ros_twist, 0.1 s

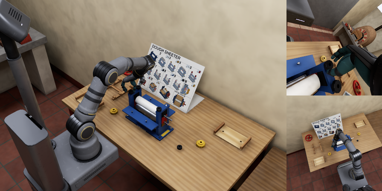R 457 117 1004, 0 0 -100, -50 86 0, 33, tips 8 15 104, 18 60 105, 3 60 105. Base. Camera -374 -855 2015, 54 56 -64, 70 -71 -3

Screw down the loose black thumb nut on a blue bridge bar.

twist: {linear: {x: 0.051, y: -0.065, z: 0.002}, angular: {x: 0.00, y: 0.00, z: 0.00}}
gripper: {position: 0.029}
thumb: {thumb_x: 0.012, thumb_y: 0.006, thumb_z: 0.000}
index: {index_x: 0.000, index_y: 0.000, index_z: 0.000}
middle: {middle_x: 0.000, middle_y: 0.000, middle_z: 0.000}
cmd_vel: {linear: {x: 0.000, y: 0.000}, angular: {z: 0.00}}
